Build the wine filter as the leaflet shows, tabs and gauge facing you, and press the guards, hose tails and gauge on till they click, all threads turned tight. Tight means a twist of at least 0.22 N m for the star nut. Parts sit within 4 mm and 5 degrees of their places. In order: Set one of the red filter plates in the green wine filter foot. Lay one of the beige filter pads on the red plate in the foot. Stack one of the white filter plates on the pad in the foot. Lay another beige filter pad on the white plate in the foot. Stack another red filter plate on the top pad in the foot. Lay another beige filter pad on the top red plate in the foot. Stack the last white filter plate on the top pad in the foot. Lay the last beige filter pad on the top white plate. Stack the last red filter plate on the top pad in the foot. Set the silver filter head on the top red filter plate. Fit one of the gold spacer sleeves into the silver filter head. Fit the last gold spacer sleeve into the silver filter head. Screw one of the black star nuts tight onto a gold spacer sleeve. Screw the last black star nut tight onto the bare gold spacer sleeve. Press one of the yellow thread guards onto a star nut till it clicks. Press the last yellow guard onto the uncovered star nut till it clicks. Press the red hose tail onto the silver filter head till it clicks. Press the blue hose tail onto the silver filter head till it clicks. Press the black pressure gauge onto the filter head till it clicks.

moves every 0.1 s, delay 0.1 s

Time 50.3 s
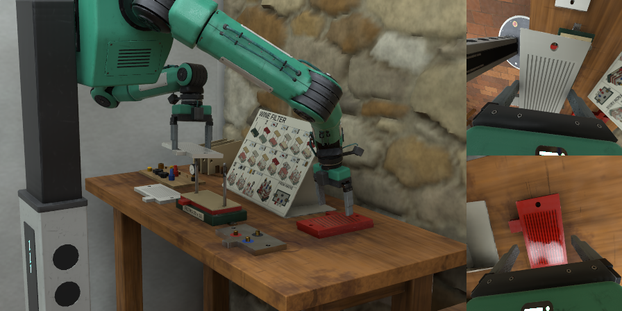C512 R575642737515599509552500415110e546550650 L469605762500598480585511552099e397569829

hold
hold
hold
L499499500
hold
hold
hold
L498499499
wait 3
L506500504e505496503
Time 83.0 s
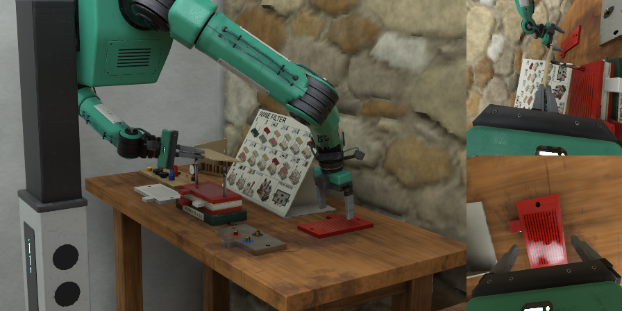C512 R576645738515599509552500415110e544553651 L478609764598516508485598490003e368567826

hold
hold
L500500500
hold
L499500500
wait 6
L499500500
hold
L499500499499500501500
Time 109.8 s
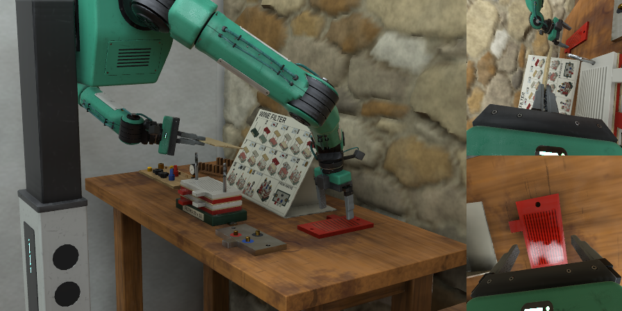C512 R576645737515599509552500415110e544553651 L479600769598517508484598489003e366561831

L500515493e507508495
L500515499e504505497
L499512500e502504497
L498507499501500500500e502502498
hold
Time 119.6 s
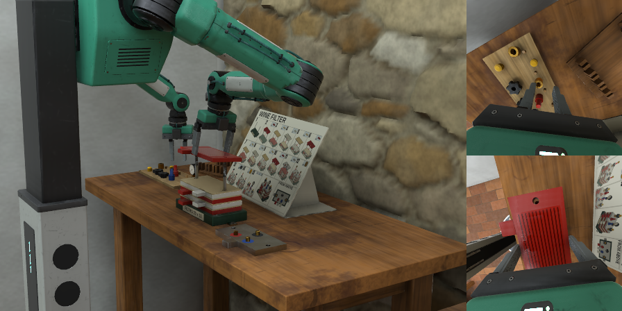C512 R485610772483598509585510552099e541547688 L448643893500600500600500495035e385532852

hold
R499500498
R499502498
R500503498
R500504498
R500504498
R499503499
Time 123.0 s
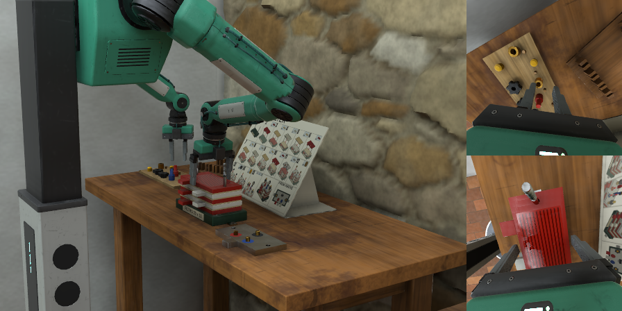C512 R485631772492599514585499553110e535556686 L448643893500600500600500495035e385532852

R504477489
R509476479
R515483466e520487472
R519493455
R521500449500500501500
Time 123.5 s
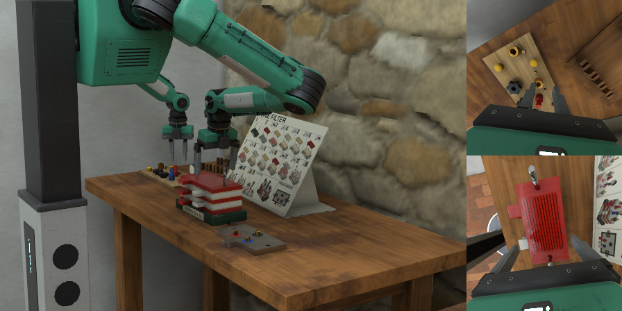C512 R489621761492599515585499553110e542550679 L448643893500600500600500495035e385532852

R521503449
R520510450
R519516452
R519521454
R519523454e500493458
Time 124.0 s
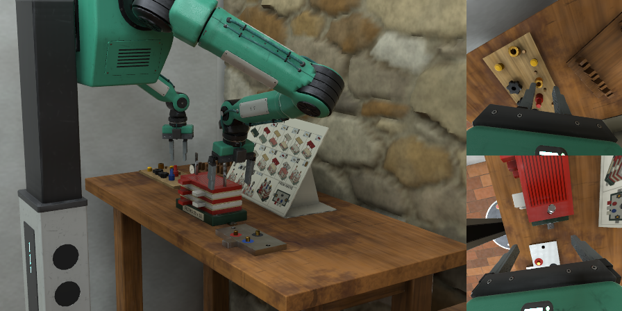C512 R501626735491598515585499553110e548547651 L448643893500600500600500495035e385532852

R518525454500499500500
R517523458
R513521467
R509518478
R504512489
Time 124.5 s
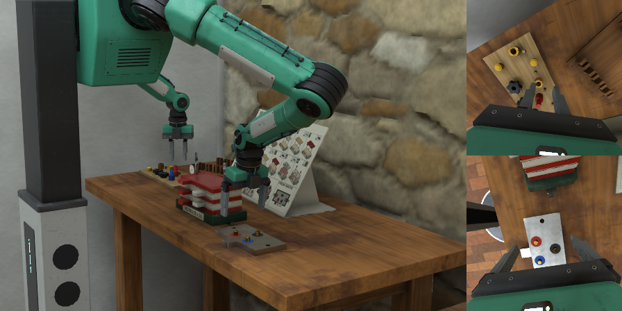C512 R509639714491598515585500553110e546544630 L448643893500600500600500495035e385532852

R501506496
R500502499
hold
hold
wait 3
R499504500
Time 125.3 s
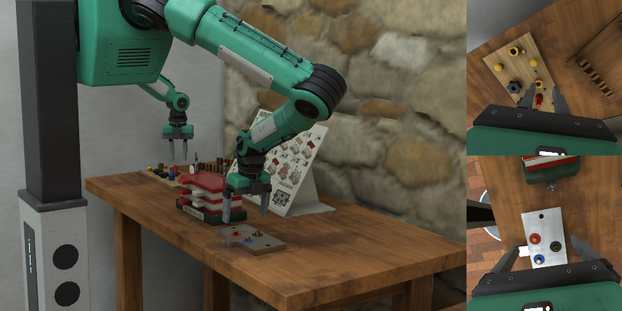C512 R510642713491599515585500553110e546545628 L448643893500600500600500495035e385532852

R499510500
R500518500499501500500
R500523500
R499522499e497509509
R499519499
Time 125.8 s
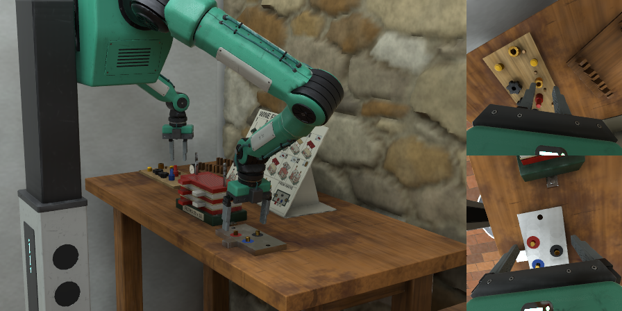C512 R510649713491599514585500553110e544549631 L448643893500600500600500495035e385532852

R500512499
R500507499
hold
hold
R499499498500500500480
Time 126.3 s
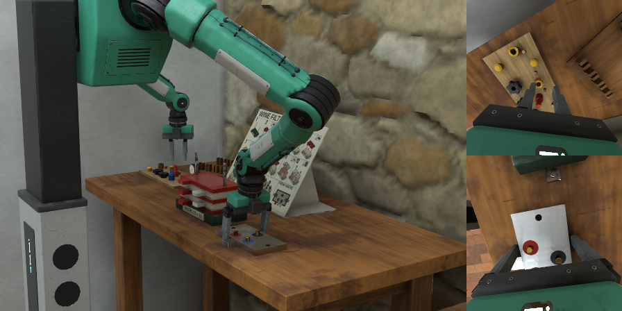C512 R510655714491599514585500553110e543551633 L448643893500600500600500495035e385532852

hold
hold
hold
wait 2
R500493499
R500485500
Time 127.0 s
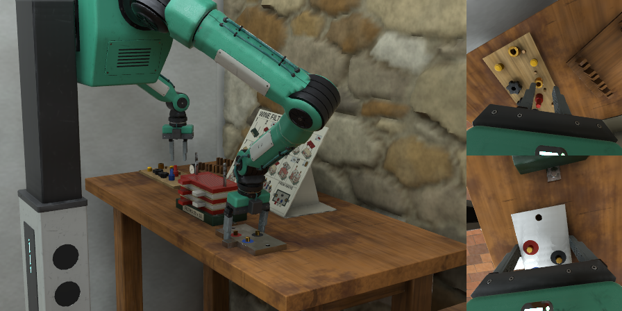C512 R510655713491599514585500553100e543551633 L448643893500600500600500495035e385532852

R498471503
R494458505500500500500
R491450510e511483504
R488448514e511484511
R486447517499500501500e511485515
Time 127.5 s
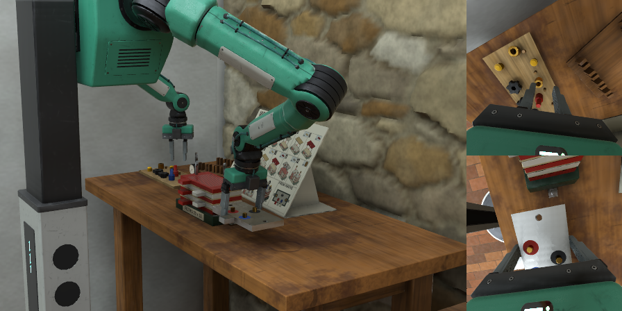C512 R507637717491599514585500552100e546546632 L448643893500600500600500495035e385532852

R485447518e511486518
R485447518e511486520
R484448518500500501500e510486523
R482455521e508489530
R478465526499499501500
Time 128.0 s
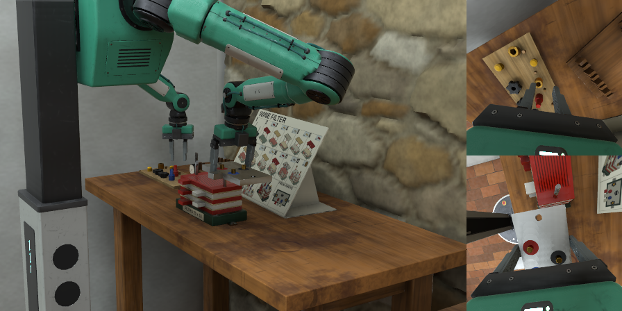C512 R499610727489598513585502552100e552538641 L449643893500600500600500495035e385532852

R472478532499499501500
R467489538499500502500
R465495541
R464496542499500502500
R464496541
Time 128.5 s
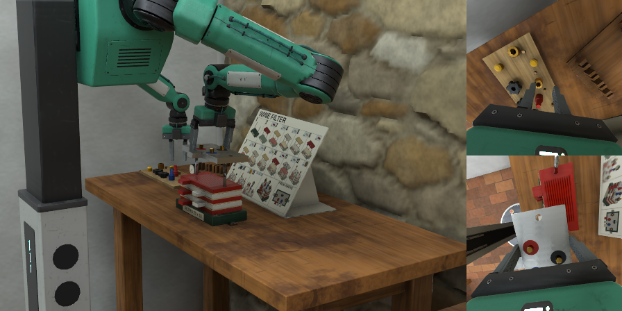C512 R483602747486598512585506552100e550542666 L449643893500600500600500495035e385532852

R465496539499500501500
R469497535500500501500e480505545
R474499530500500501500e481503538
R483502519e486503524
R492504508e492503512
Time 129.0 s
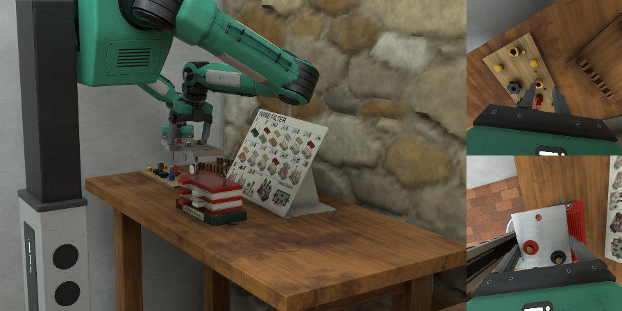C512 R466603767484598511585508552100e539547692 L448643893500600500600500495035e385532852

R498503501e497502504
R500501498e498501502
R500499498e499499502
Re500499501
hold
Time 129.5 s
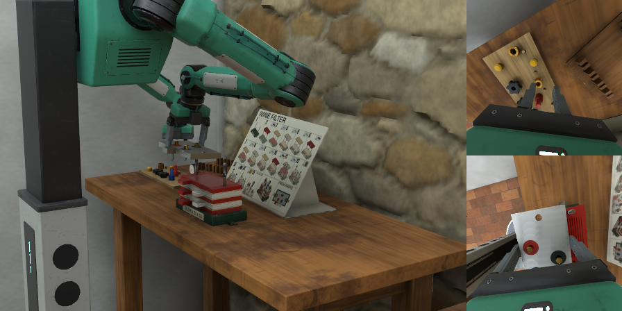C512 R465605769484598511585508552100e536548694 L449643893500600500600500495035e385532852

hold
hold
hold
R500497498499500500500
hold
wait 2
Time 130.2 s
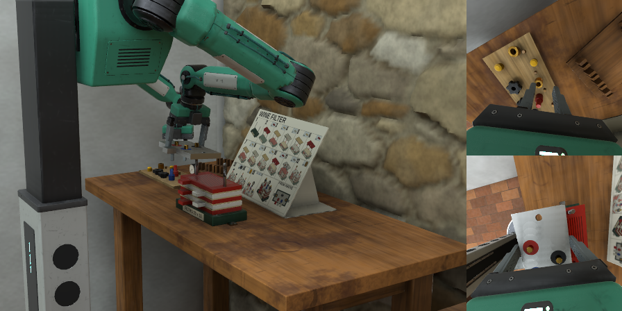C512 R465605769484598510585509552100e536548695 L448643893500600500600500495035e385532852

hold
R506499502
R515500507
R526501515
R533503519
R530505517500500499500
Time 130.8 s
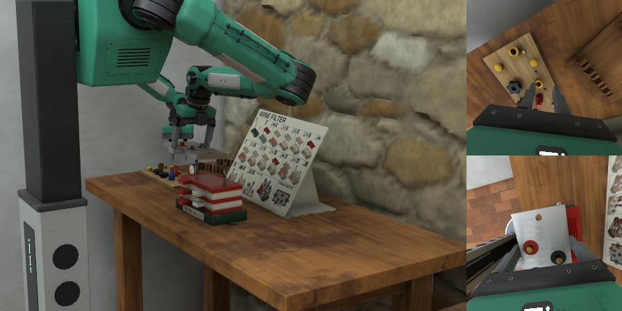C512 R471606773483598510585509552100e537547694 L448643893500600500600500495035e385532852

R520505511
R509503504
R502501499
hold
R499498498
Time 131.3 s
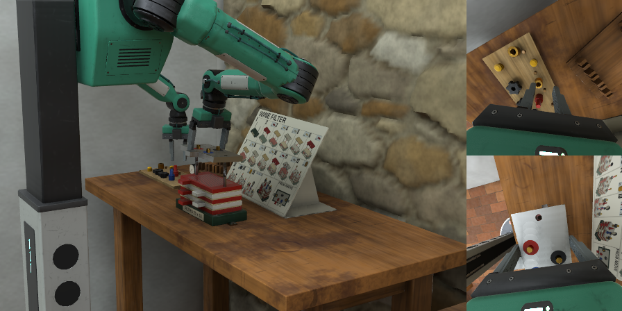C512 R481610779484598511585508552100e538546694 L449643893500600500600500495035e385532852

hold
hold
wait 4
R500498498
R499500498
R499502498
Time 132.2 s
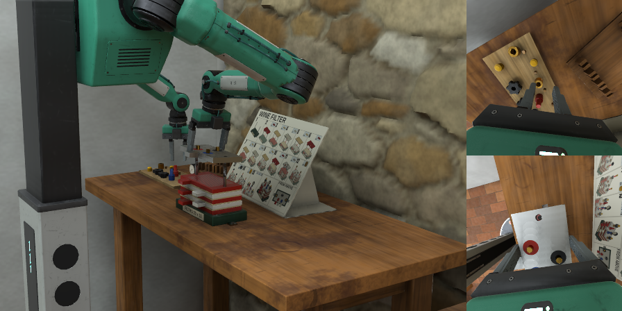C512 R481610779484598511585508552100e538546694 L448643893500600500600500495035e385532852

R500502498
R500502498
R500501498
hold
hold
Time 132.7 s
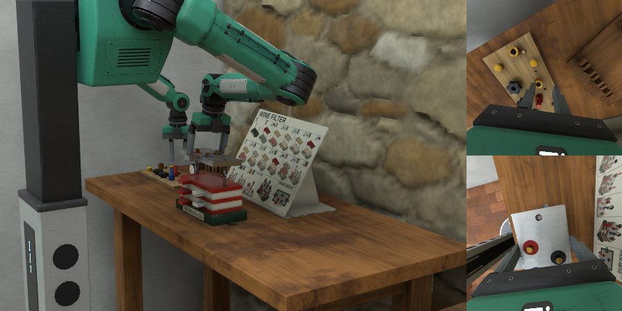C512 R481612778484598511585508552100e537547694 L448643893500600500600500495035e385532852

hold
R500504499
R501511499
R501516498
R501517499
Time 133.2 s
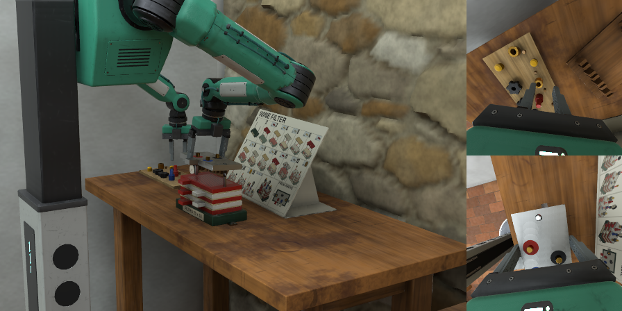C512 R481616778484598510585508552100e536549694 L448643893500600500600500495035e385532852

R501514499
R501508499
hold
R501499499
hold
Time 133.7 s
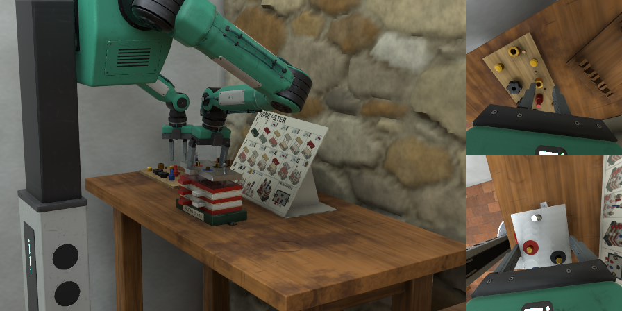C512 R481623778484598510585509552100e535552693 L448643893500600500600500495035e385532852

hold
R501498499500500499500 L497501497
R500500499501500498500 L494504496
R500503498502500496500 L492510496
R499506498503500495500 L491515496
R499507498502500496500 L494517496
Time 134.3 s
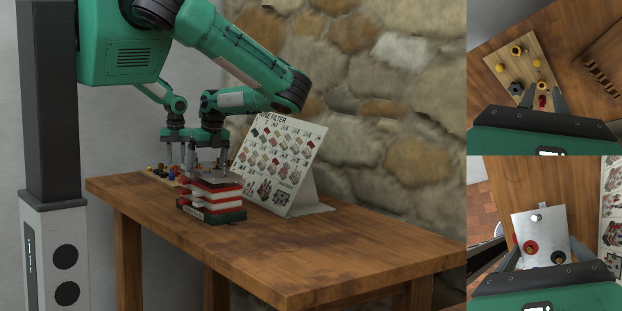C512 R481625778488598513585504552100e534552693 L446647892500600500600500494035e384533852

R498506498 L497516497
R499503498500500499500 L499511498
R499501498 L499506498
hold
R499499498
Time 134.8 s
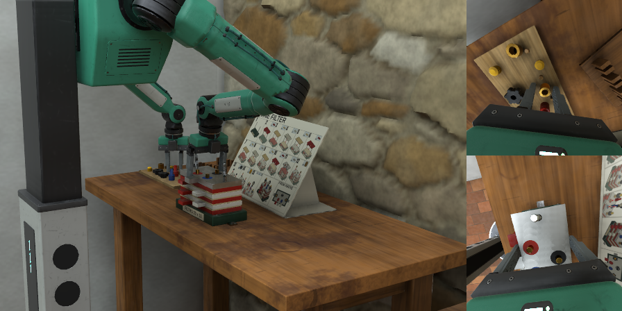C512 R481628778491599513585501553100e533554694 L445654891500600500600500495035e386537850

L500498499
R500501499502500500510 L500498499500500500465
hold
R500499498
hold
hold
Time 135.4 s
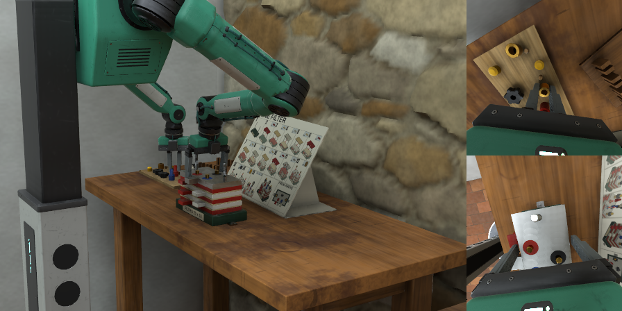C512 R481629778491599514585500553110e533554693 L445654891500600500600500495021e387538850

hold
R499492499 L500492499
R499482498 L500483498
R499471493 L499470498
R498465486 L500461497e486477507
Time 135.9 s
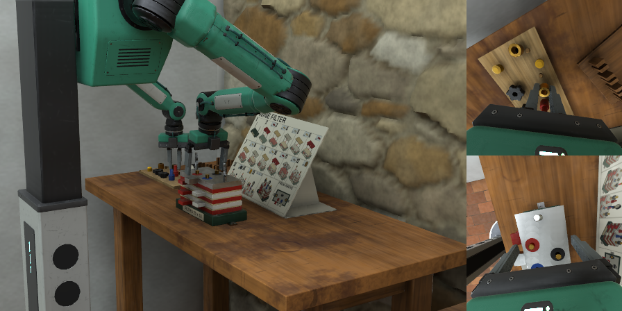C512 R480624778491598515585500553110e534552693 L445650891500600500600500494021e385536851

R494469473 L502459489500502500500e486476507
R491479460 L505463479500505500500
R489487450 L509470464500509500500
R488491446 L513475453500513500500
R488496445 L515479446500515501500
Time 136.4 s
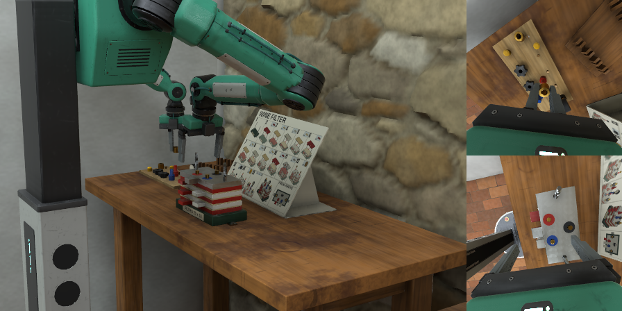C512 R476611759491598515585500553110e541548684 L448631880500600500599500485021e376524853

R488500446 L515481445499515501500
R488507447499500501500e504505467 L516481444499515500500
R487514448e501507466 L516481444500514500500
R488521450e498511464 L515481444500514500500
R488525452500500500500e495512463 L515481444499515500500e513501502
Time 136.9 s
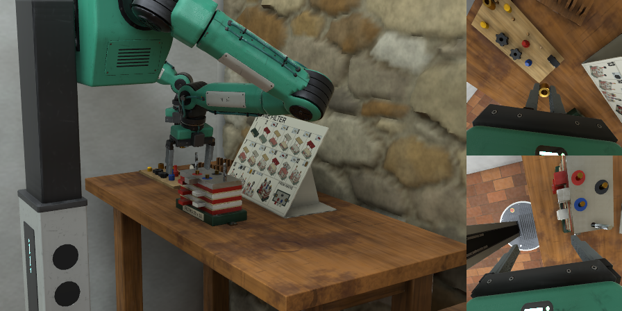C512 R470615731490598515585501553110e544551665 L456621851500600501591500458021e374521854

R489526454 L515481444499515500500e517503502
R491524458 L515481444500515500500e521505502
R493519468 L515481444500515500500
R495512479 L515481444500515501500
R497505490 L516481444499515501500
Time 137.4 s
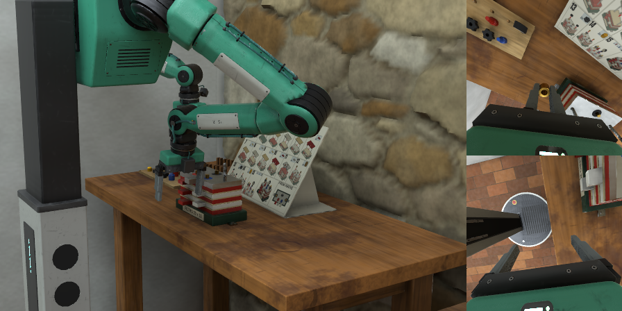C512 R465628711490598515585500553110e541557646 L465611822500600500576500435021e382523855

R499501497 L516481444499515500500
L515482447500514500500e539510497
L513485451500513500500e540508496
L509490462500510500500
L505496475500506500500
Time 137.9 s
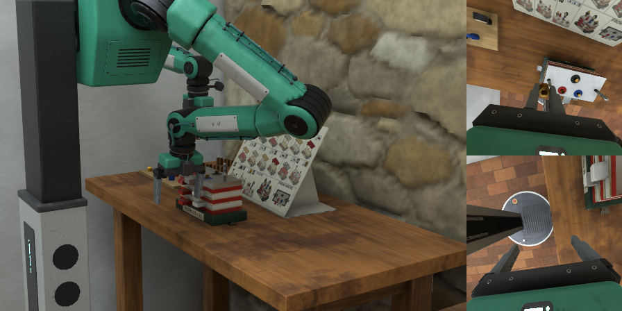C512 R465629709490598514585501553110e540558644 L473602794500600500556500417021e402529853

L502501487
L500503496500501500500
L499502500
hold
hold
